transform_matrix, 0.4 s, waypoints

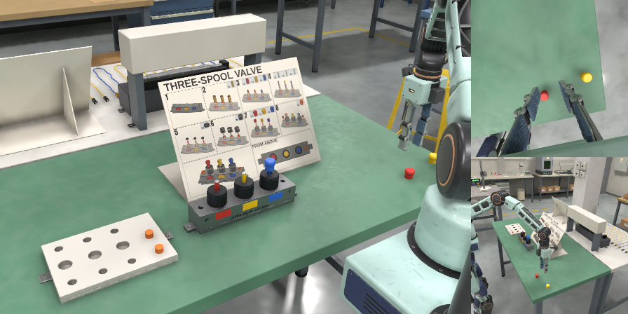R 463 -430 92, 1 1 -100, 0 -100 -1, 44. Base. Camera -267 583 695, 74 -46 -50, -52 -86 2
matrix: 1.000 -0.003 0.007 0.463 -0.003 -1.000 0.011 -0.430 0.007 -0.011 -1.000 0.092; gripper: 0.044
base: 0.000 0.000 0.000

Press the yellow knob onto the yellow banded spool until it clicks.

matrix: 1.000 -0.002 0.004 0.450 -0.002 -1.000 -0.004 -0.525 0.004 0.004 -1.000 0.065
